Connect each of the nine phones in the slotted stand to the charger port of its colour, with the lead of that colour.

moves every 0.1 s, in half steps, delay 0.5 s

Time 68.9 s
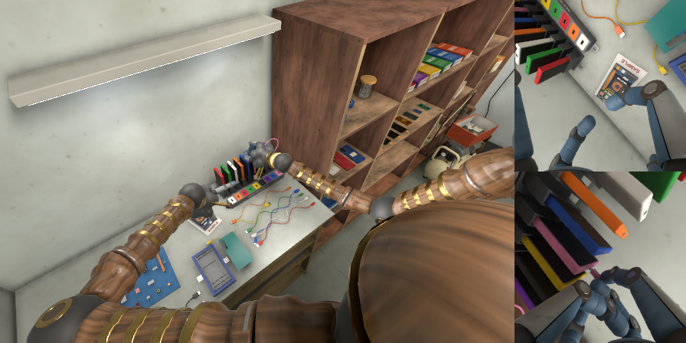C548 R483706478448544573477410538000t500533617i510504676m501492651r490504676e604673364 L438706398490586549557546432029t500525662i646500657m500476663r354500658e427605268

R504482498
R504492498
hold
hold
hold
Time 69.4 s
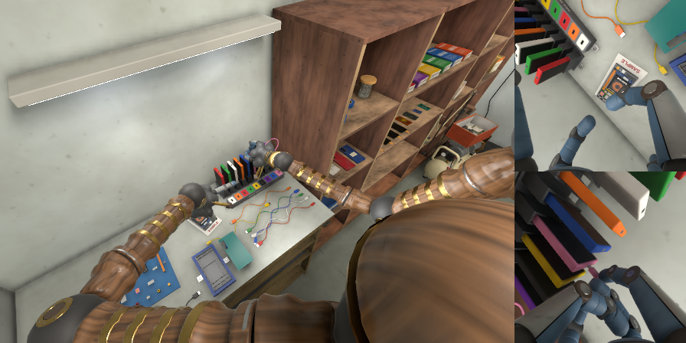C548 R483705478448545573477411538000t500533617i510500676m501492652r490500676e604673364 L437706398490586549557545432029t500525662i646500657m500476663r354500658e427605268

hold
R504496498
hold
hold
R502498500
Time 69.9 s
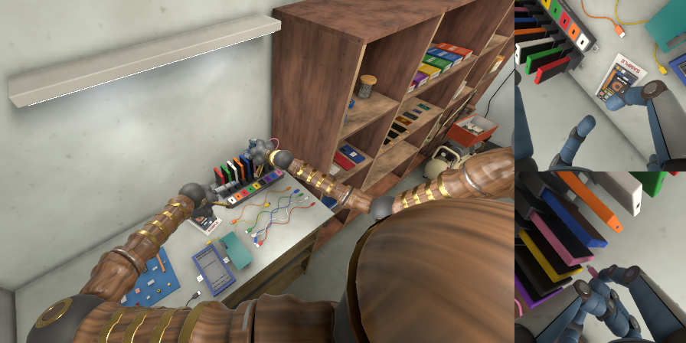C548 R484702478448545573477411538000t500533616i510500676m501492651r490500676e605673364 L438706398490586549557546432029t500525662i646500657m500476663r354500658e427605268

hold
hold
R504502500
R504506498
R502504498502502502500
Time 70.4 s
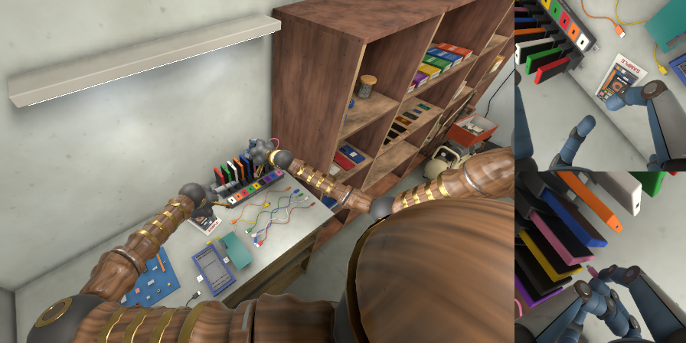C548 R484702477448545573477411538000t500533617i510500676m501492652r490500676e605673363 L438706398490586549557546432029t500525662i646500657m500476663r354500658e427605268

hold
R502504500
R502508500
R504510498
R504510498
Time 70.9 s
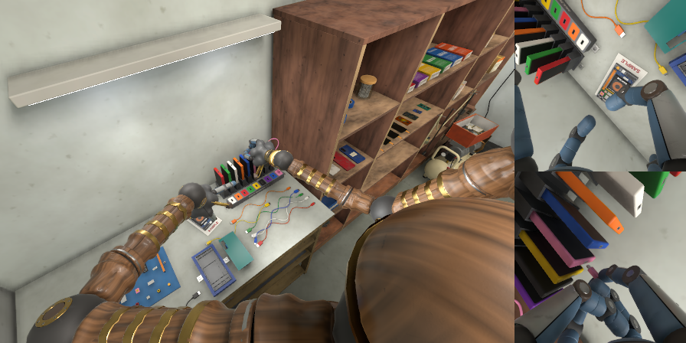C548 R483703478448544573477410538000t500533617i510500676m501492651r490500676e605673364 L438706398490586549557546432029t500525662i646500657m500476663r354500658e427605268

R504512498
R504514498
hold
hold
hold
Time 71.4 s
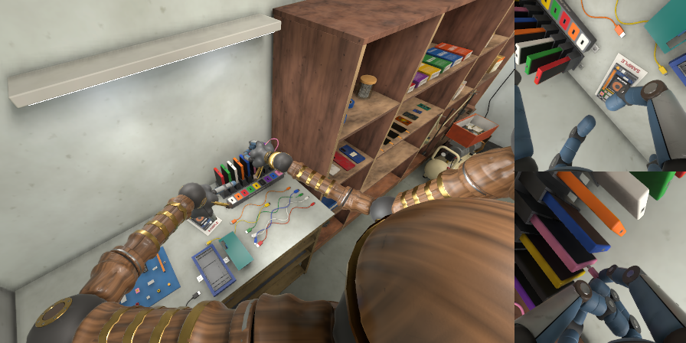C548 R483705478448543574478410537000t500533617i510501676m501492651r490501676e604673363 L438706398490586549557546432029t500525662i646500657m500476663r354500658e427605268

hold
R504512498
R506518496
R506524496
R506524496
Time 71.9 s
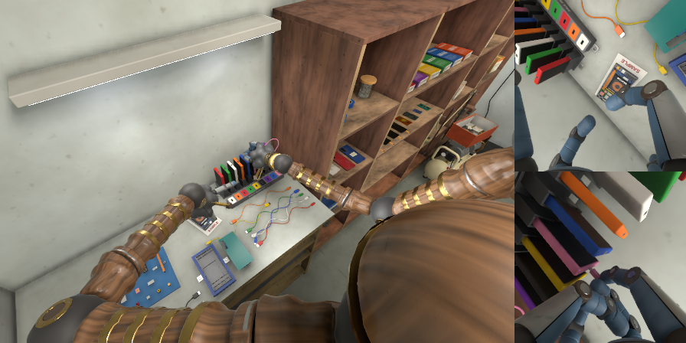C548 R483706477448543574478410537000t500532617i510503676m501492651r490504676e604673363 L438706398490586549557546432029t500525662i646500657m500476663r354500658e427605268

R504518498
hold
R504508500i480493487
R504500502
R504494502
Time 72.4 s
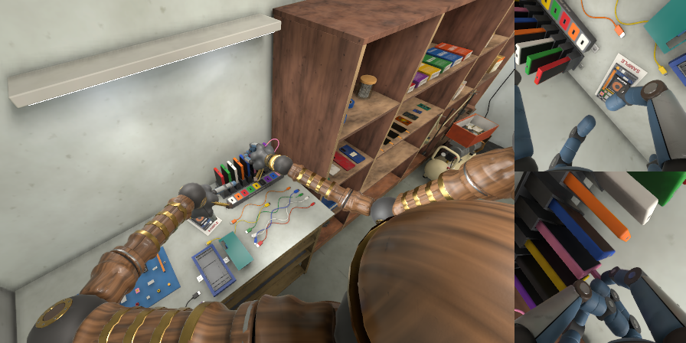C548 R483708477448543574478410537000t500533617i510506676m501492651r490506676e604673363 L438706398490586549557546432029t500525662i646500657m500476663r354500658e427605268

R504490502t500502504i480495487
Ri480498486r521497485
R502496498
hold
hold
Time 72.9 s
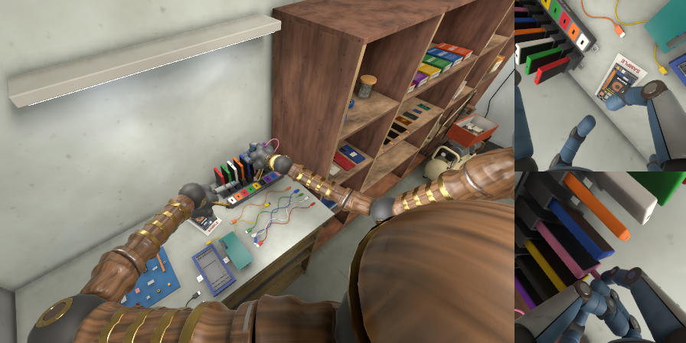C548 R483707477448543574478410537000t500532617i510504676m501492652r490504676e604673363 L438706398490586549557546432029t500525662i646500657m500476663r354500658e427605268

R504498500t500502505i502500498r499500498
Ri511500501r489500501
Ri511500501
Ri511500501r489500501
Rt500502504i509499501r491499501
Ri504499502r496499502
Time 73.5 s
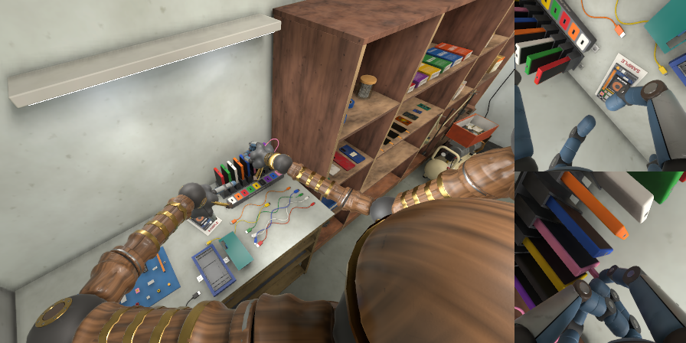C548 R483707477448544574478410538000t500533616i510501676m501492651r490502676e604673363 L438706398490586549557546432029t500525662i646500657m500476663r354500658e427605268

Rt500502505i501499502r499499502
Ri499499502
hold
Ri499500501
hold
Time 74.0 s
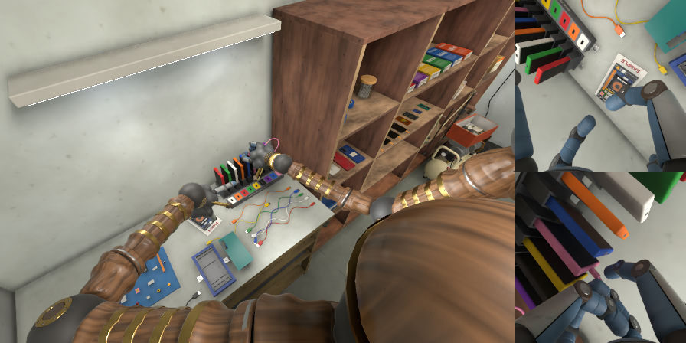C548 R483707477448544574478410538000t500533617i522501676m501492651r478501676e604673363 L438706398490586549557546432029t500525662i646500657m500476663r354500658e427605268

hold
R511490488 Lt500498500m500502500
R521482475t500502504 Lt500497498i498500502m500505497r501500501
R532474461r500499501 Lt500499500i500500501m500502500r500500499
R538466452t500502505 Lt500497498i498500502m500506496r501500501
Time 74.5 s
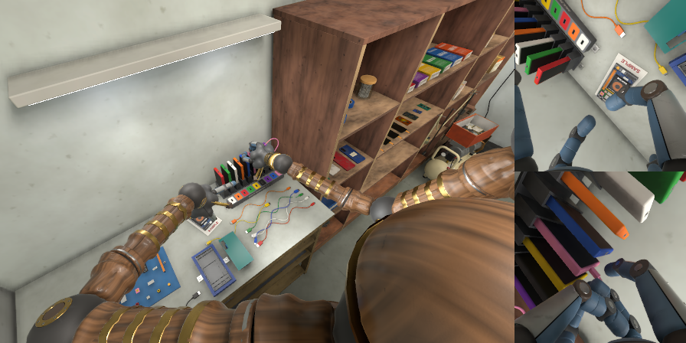C548 R483707477448544574478410538000t500533617i523500679m501492651r477501678e604673363 L438706398490586549557546432029t500525662i646500657m500476663r354500658e427605268

R546454450 Lt500493496i493500506m500511493r504500504
R554446450502500500500 Lt500500501i499500500m500501500r498500498
R558440455504498500500 Li504500496m500495504r497500497
R560434455 Li509500492
R562432455502498498500 Li506500494
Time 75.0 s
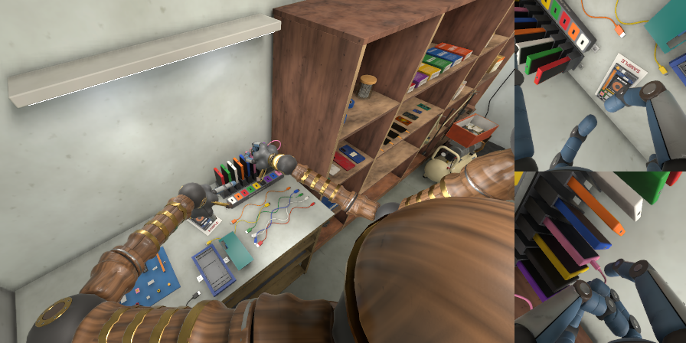C548 R488702471448544574478410538000t500533617i523500679m501492651r477500679e608675358 L438706398490586549557545432024t500522662i646500657m500479662r356500659e427605268

R562430459502498498500 L506500500498500500500i503500497
R557426473502498500500t500502504 L518510503492500498500i504500497
R549420486502498500500 L534524508484500497500
R540414506t500502505 L551540514474500497500i505500496
R533410520 L565552517468502495500
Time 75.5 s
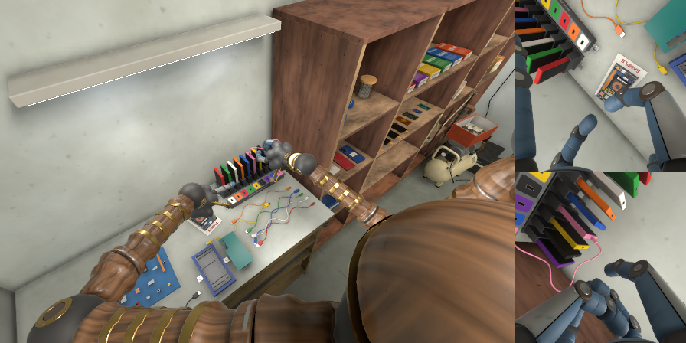C548 R503686458447543573477410536000t500532617i523500679m501492651r477500679e619679343 L438706398490586549557546432024t500522662i643500660m500479662r355500658e427605268

R531406527 L569560517464502492500e533508616
R529404529 L563566515464500494500e543514616
R529404525 L555572513466500494500e553528608
R527408521 L548574508468500495500e560538597
R523426517 L534560506474500495500e557536577
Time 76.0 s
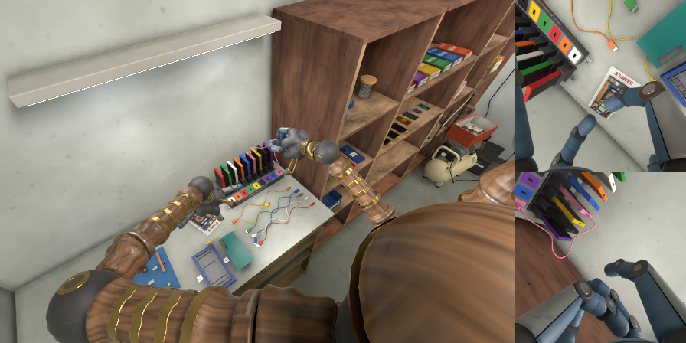C548 R515665453446542573475409534000t500533617i523500679m501492651r477500679e623680337 L446713400493593536558533426025t500522662i647500657m500478663r354500657e428605279

R517446513t500502504 L524542503482500497500e546528556
R510470506 L512520501
Rt500502505
hold
hold
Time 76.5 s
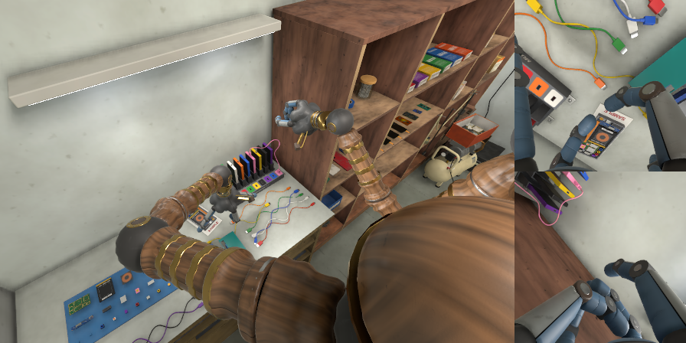C548 R522642460446542573475409534000t500532617i523500679m501492652r477500679e617678351 L460731402499600508559507420025t500522662i645500659m500478663r354500657e440611307

L502498500500500500500
hold
hold
R500500498
Rt500502504
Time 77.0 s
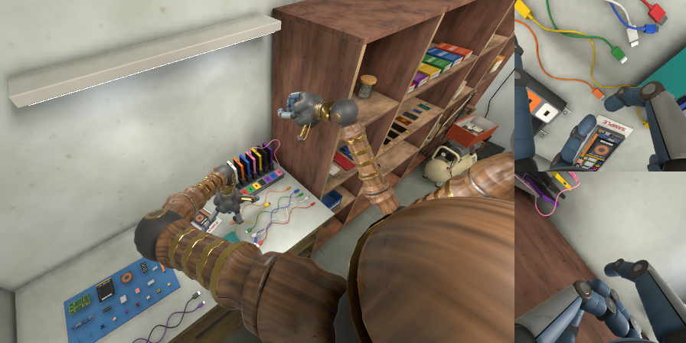C548 R524635462446542573476409534000t500533616i523500679m501492651r477500679e615677356 L463737403500600500559500420025t500522662i644500659m500478663r354500657e445614314

hold
Rt500502505
hold
L500508498
L500524500500502500500
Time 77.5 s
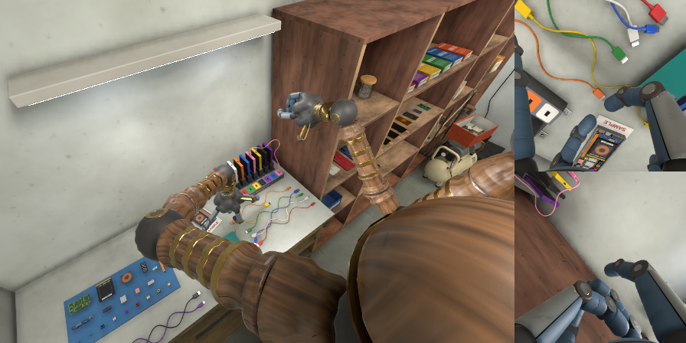C548 R524635462446542573476409534000t500533617i523500679m501492652r477500679e615677356 L463737403500600500559499420025t500522662i644500659m500478663r354500657e446614314

L500538500500504500500
L498548498502504502500
L498548498502504502500
Rt500502504 L502540498e525522515
L502528498
Rt500502505 L500518498
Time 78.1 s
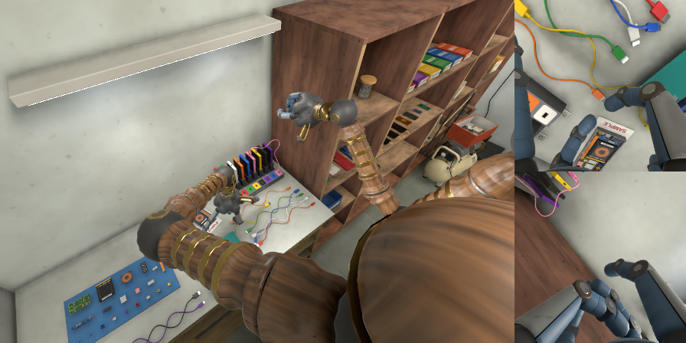C548 R523635462446542573476409534000t500533616i523500679m501492651r477500679e615677356 L463740403501600500559499419025t500522662i645500659m500478663r354500657e447616315

L502510498
L502504498
Lt500501502
hold
hold
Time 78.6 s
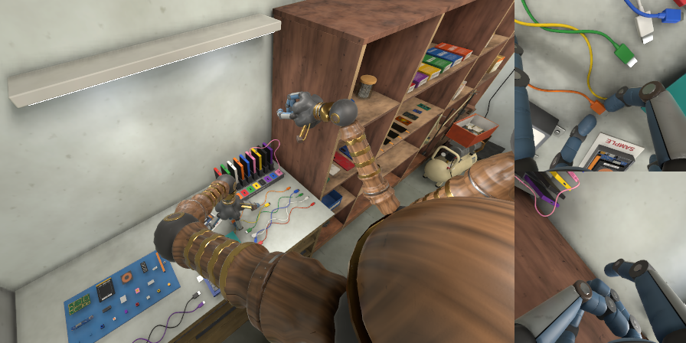C548 R524635462446542573476409534000t500533617i523500679m501492651r477500679e615677356 L462752403500600500557500418025t500522662i644500659m500478663r354500657e452622317

Lt500497502m500505500
Rt500502504 Lt500502502
Lm500505500
Rt500502505 Lm500505500
Lm500505500
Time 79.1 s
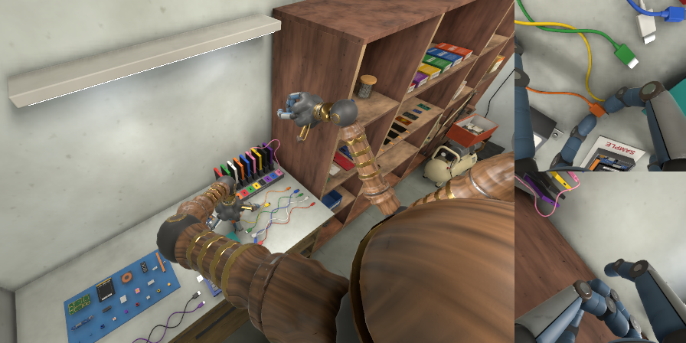C548 R524635462446542573476409534000t500533617i523500679m501492651r477500679e615677356 L462753403500600500557500418024t500521661i644500659m500478663r354500657e453623317

Lm500505500
Lm500505500
Lm500505500
Lm500502500
Lt500496498i499500500m500508494r503500503
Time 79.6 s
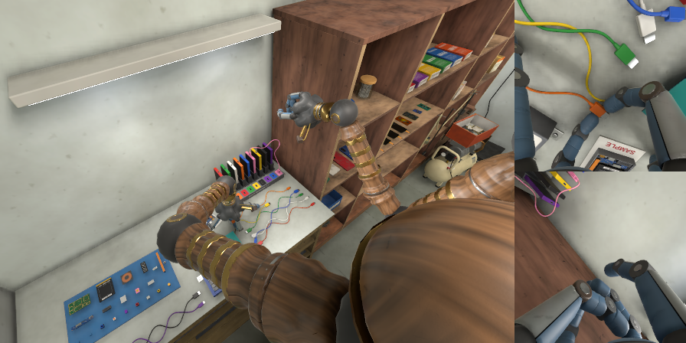C548 R524635462446542573476409534000t500533617i523500679m501492651r477500679e615677356 L462753403500600500557500418018t500521661i644500659m500483663r354500657e453623317

Rt500502504 Lt500490495i496500503m500515487r507500506
Lt500486491i493500506m500521481
Rt500502505 Li493500505r508500506
Li493500505r508500506
Li492500506r508500506
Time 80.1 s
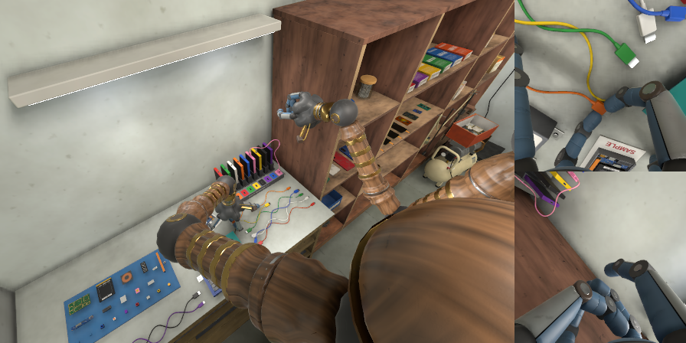C548 R524635462446542573476409534000t500532617i523500679m501492652r477500679e615677356 L462753403500600500557500418013t500522661i644500659m500489663r354500657e453623317

Li492500506r508500506
hold
hold
Lr508500506
Rt500502504
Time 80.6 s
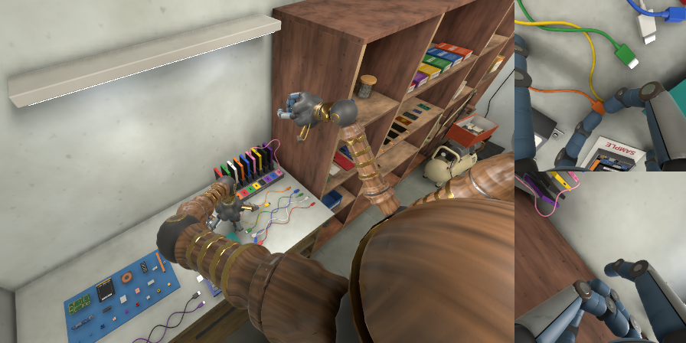C548 R524635462446542573476409534000t500533617i523500679m501492651r477500679e615677356 L462753403500600500557500418010t500520661i638500665m501491661r361500663e453623317

hold
Rt500502505 L502498498
L504484498
R502498498 L506462500500500500500m499521482r508499505
L508438502502500498500e476468495
L512420503502502496500i498500501r504500503e468456493
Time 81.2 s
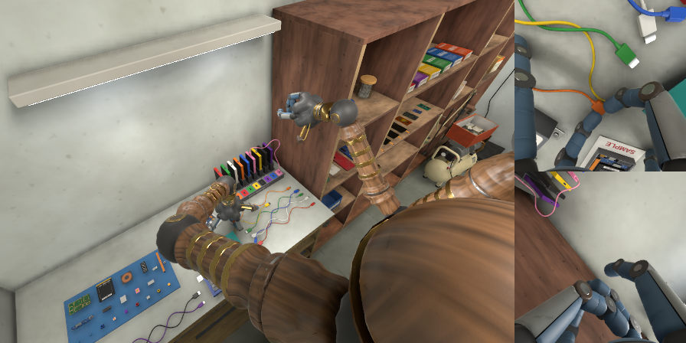C548 R524635462446542573476409534000t500533617i523500679m501492651r477500679e615677356 L462752403500600500557500418010t500520661i636500666m501490662r363501665e453623317

L516406501502502496500t500487491r506500503e466452490
L518398503502502494500e468454489
Rt500502504 L520394503502502494500i497500501r499500499e470450489
L522394503502502494500i496500502e472450489
Rt500502505 L522392505502502494500i495500503m499521481e476452491
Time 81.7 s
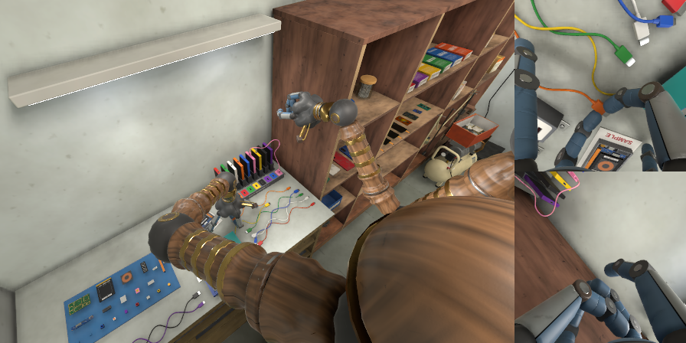C548 R523635462446542573476409534000t500533616i523500679m501492651r477500679e615677356 L463745404500600501557501418010t500520661i630500670m501491662r372500671e449619315

L522392503502502494500i494500503e478452491
L522392503502502492500e480452491
L520396503e484452495
L520398503500502494500i497500501e488458497
R502508492 L516408503502502494500e490462498
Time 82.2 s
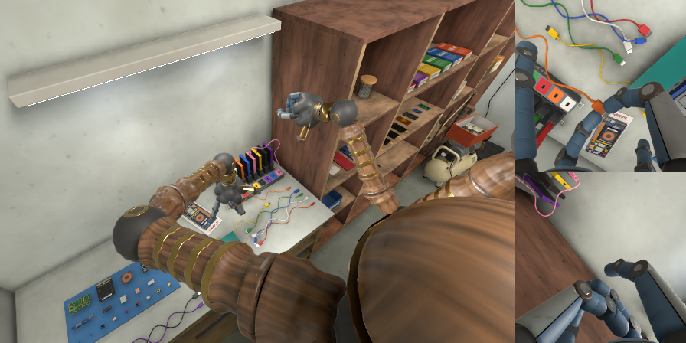C548 R524635462446542573476409534000t500533617i523500679m501492651r477500679e615677356 L468718405504600504555501416010t500520661i626500673m501491662r378500676e439604310

R501526478500496500500 L510424500i497500501e492466498
R498548460500494498500t500502504 L508440500e496474502
R496566446500492498500 L506452498e498478504
R495578436500490500500t500502505 L502464498
R497582434500490500500 L502472500
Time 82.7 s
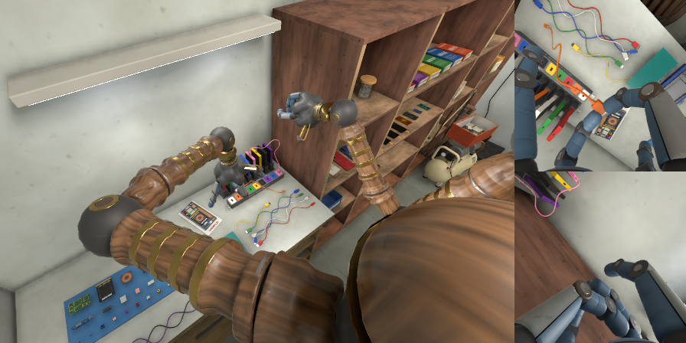C548 R524635462446542573476409534000t500533617i523500679m501492651r477500679e615677356 L473689406509599507553501415010t500520661i619500676m501491662r376500674e433591307

R497584436498490498500 L502478500
R497584436498490498500 L502480500
R495584436498490500500e531494423 L502482498
R495584434498490500500 L502480498
R497582434498490498500 L502480498
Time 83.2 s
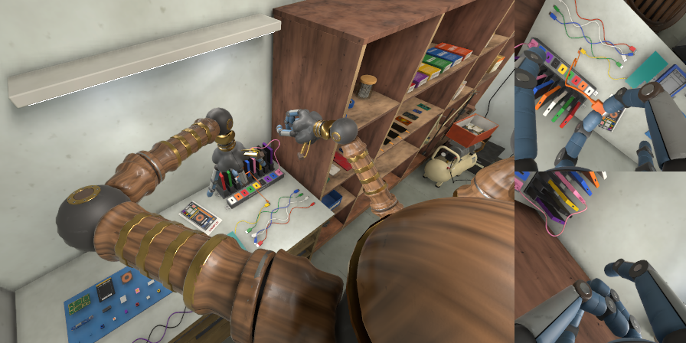C548 R522650451442543569472410533000t500533617i523500679m501492651r477500679e622680340 L475674406511599507553501415010t500520661i616500677m501491662r376500674e431582305

R495584434500490498500t500502504 L502482498
R497582438500490500500 L502482500
R497584438498490500500t500502505 L502480500
R489580437498490498500 L504474500e500482504
R475574439498492498500 L504464500
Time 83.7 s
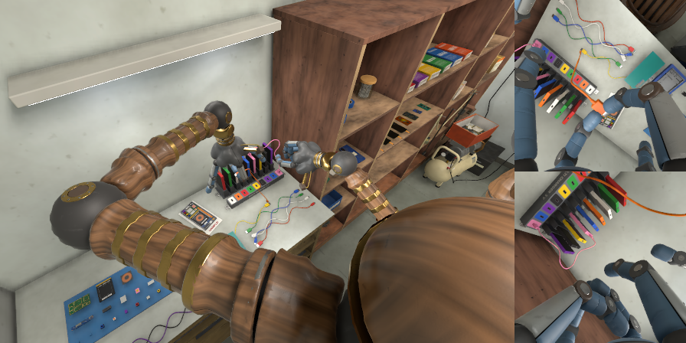C548 R520673433437545563468411532000t500533617i523500679m501492652r477500679e633679318 L475668407511599507553500415010t500520661i616500677m501491662r376500674e430580305

R457566442 L502450498
R440560443 L502438498
R440548451e481502513 L502440498e500470502
R454536462e487504521 L502454500e502474504
R473520477500498500500t500502504e489504516 L504472500
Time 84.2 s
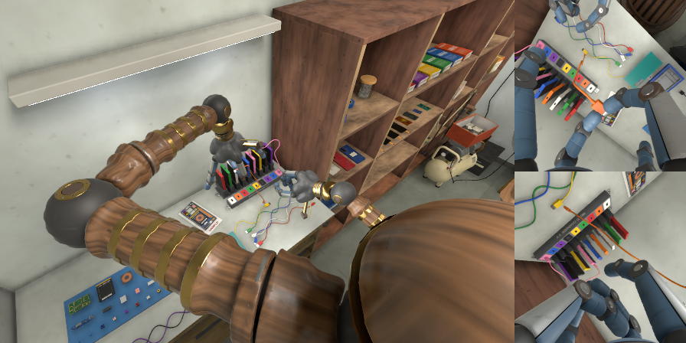C548 R518697415432546557464411529000t500533617i523500679m501492651r477500679e642676304 L475663407511599507553500415010t500520661i616500677m501491662r376500674e430577305

R490508492 L506488500
Rt500502505
hold
R504498498
L502498498
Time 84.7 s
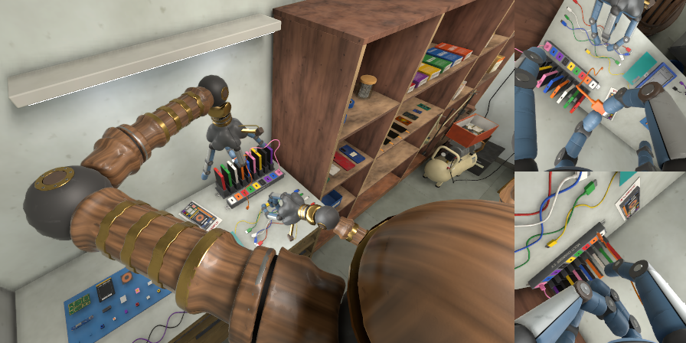C548 R504712401431547556463412529000t500533617i523500679m501492652r477500679e639676304 L474649406511599508553501415010t500520661i616500677m501491662r376500674e429569304

hold
R504498500 L502498498
hold
Rt500502504
R504498498
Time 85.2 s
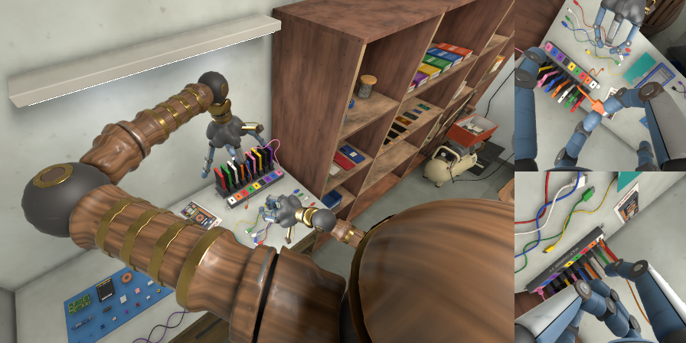C548 R502713400431547555463412529000t500533616i523500679m501492651r477500679e639676304 L475647407511599507553500415010t500520661i616500677m501491662r376500674e429568305

Rt500502505
hold
hold
hold
hold
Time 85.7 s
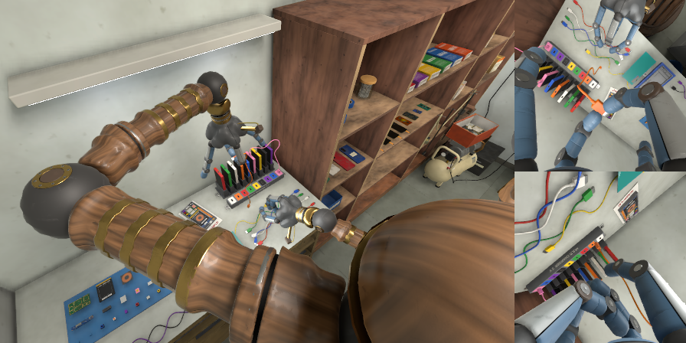C548 R502713400431547555463412529000t500533617i523500679m501492651r477500679e639676304 L474647406511599507553500415010t500520661i616500677m501491662r376500674e429568304

hold
R519490489
R535478476t500502504e529492479
R552464462e544484464
R564454457t500502505e550478452
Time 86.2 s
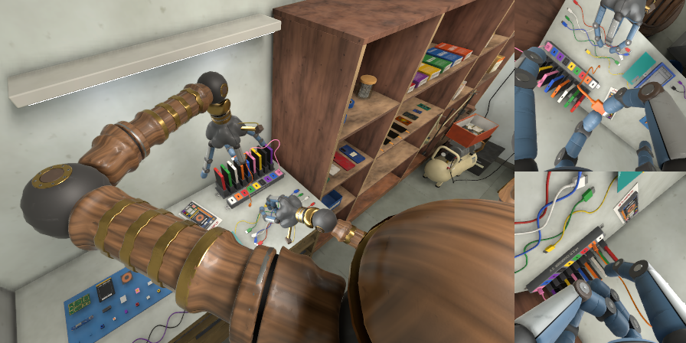C548 R502713400431547555463412529000t500533616i523500679m501492651r477500679e639676304 L474647406511599507553500415010t500520661i616500677m501491662r376500674e429568304

R571452475 L504496498
R574454501
R575454531
R574454549
R574452555
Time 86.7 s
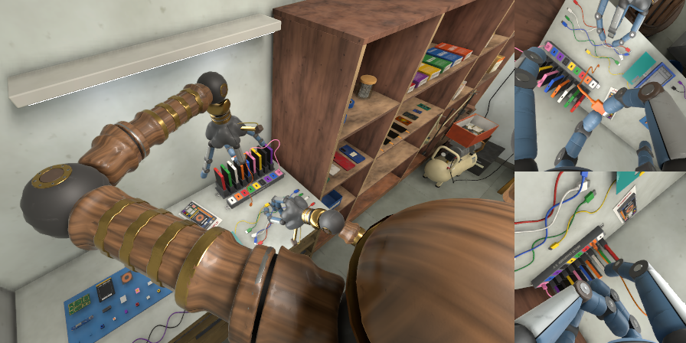C548 R509709395431547555463412529000t500533617i523500679m501492651r477500679e645674299 L474647406511599507553500415010t500520661i616500677m501491662r376500674e429568304

R576454553
R578454554t500502504
R576452553
R572452553t500502505
R562452553500502500500 L504500500
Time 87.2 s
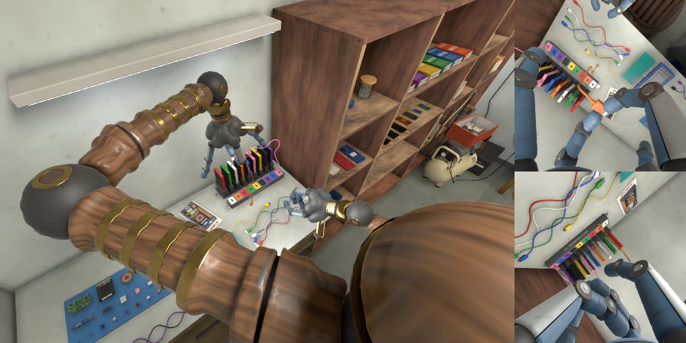C548 R528696398431547555463412529000t500533617i523500679m501492651r477500679e659669294 L474647406511599507553500415010t500520661i616500677m501491662r376500674e429568304

R536450556500504502500 L510504510
R507444558502508502500 L519510521498498502500
R479440561502510500500 L529516533496496506500
R461438562502512500500 L538520544496496508500e535500568
R455436562502512502500 L542522550496496508500e541500572
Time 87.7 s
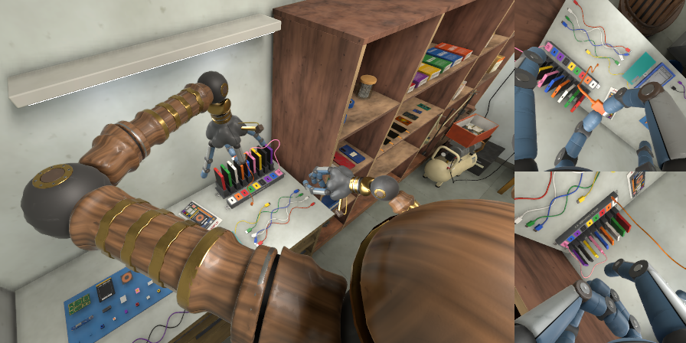C548 R549683413431547555463412529000t500533617i523500679m501492651r477500679e667668299 L475647406511599507553500415010t500520661i616500677m501491662r376500674e429568304

R455436562502512502500t500502504 L542522548496494508500e545504572
R455434560502512502500 L542522546496494506500e545508566
R455434558502512502500t500502505e412510584 L540524544498496506500
R453434558502512500500 L532532535498496506500
R451434560502512500500 L523542525498498506500
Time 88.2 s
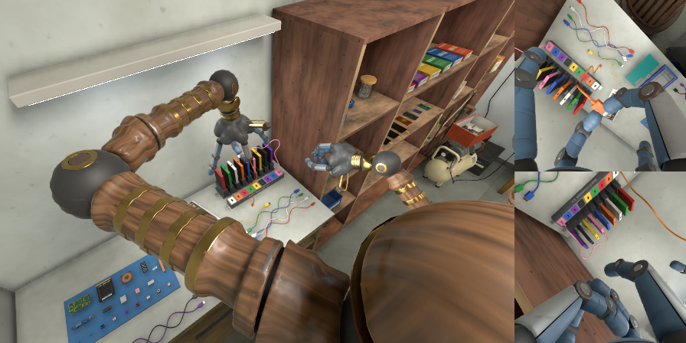C548 R548668429434546559466411530000t500533617i523500679m501492652r477500679e654676311 L480651414508600505555500417010t500520661i616500677m501491662r376500674e434569315

R453438560502512502500 L508562508
R455438556502510502500 L494574496
R464448542502508502500 L486584489502498500500e502546496
R475462527502506500500 L487586485e504548496
R487480511502504500500t500502504 L489582485e504550494
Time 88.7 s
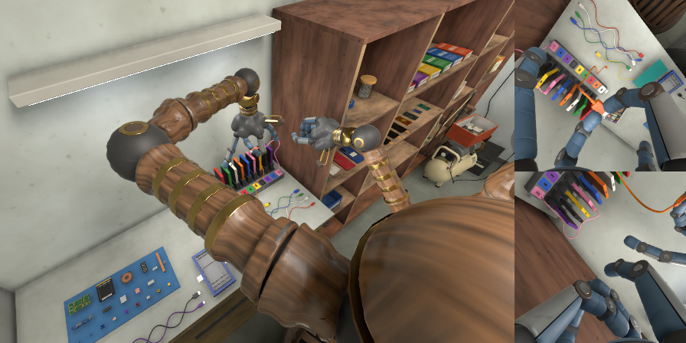C548 R535650447440544567471410533000t500533617i523500679m501492651r477500679e630680334 L490658427502600500559499419010t500520661i616500677m501491662r376500674e446571332

R498490502 L489584485e506550494
Rt500502505 L489584487e510548498
L488584489
L487586487
L483584485e512550495
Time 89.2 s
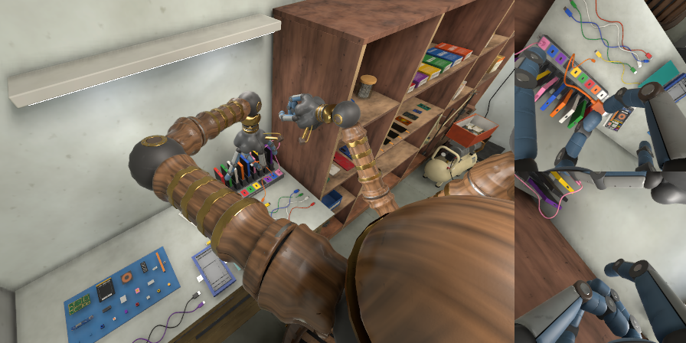C548 R524636462446543572475410534000t500533617i523500679m501492652r477500679e611677351 L489680427501600499560499420010t500520661i616500677m501491662r376500674e449582334

L477580481e510544492
L473576475e507544486
L469574473e505544482
Rt500502504 L465576470e507544482
L463574470e509544484
